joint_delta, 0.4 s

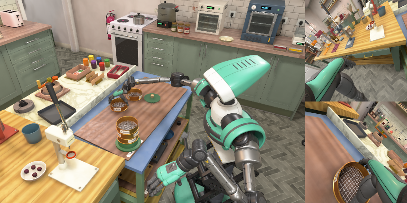R joints 69 66 -59 69 -115 56 -156, 612 -521 52, -1 2 -100, 94 -33 -2, 96, tips 16 -23 117, 21 117 118, 4 117 120, -13 113 118, -28 106 101. L joints 52 68 -2 113 71 -103 22, 460 380 295, 0 0 -100, -100 0 0, 96, tips 15 12 123, 21 -106 124, 4 -106 125, -13 -107 122, -28 -104 102. Torso joints 235. Base. Camera 607 881 1051, -15 -80 -57, -99 17 2

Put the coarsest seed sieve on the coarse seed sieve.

R533521512581482563543500t497513504i500486505m500490503r501496502l499501499 L498501502500500501499500 B500500500
